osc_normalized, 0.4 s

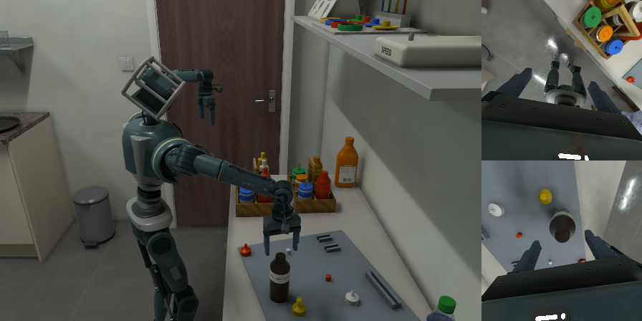R 221 -694 215, 1 -1 -100, -97 26 -1, 85. L 334 114 415, 0 0 -100, 0 -100 0, 110. Base. Camera -379 -1514 982, 44 80 -41, 87 -49 -1

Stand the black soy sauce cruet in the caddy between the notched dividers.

[-0.004, -0.005, -0.198, 0.019, 0.005, -0.001, -0.55, 0.000, 0.000, 0.000, 0.000, 0.000, 0.000, -1.00, 0.000, 0.000, 0.000]
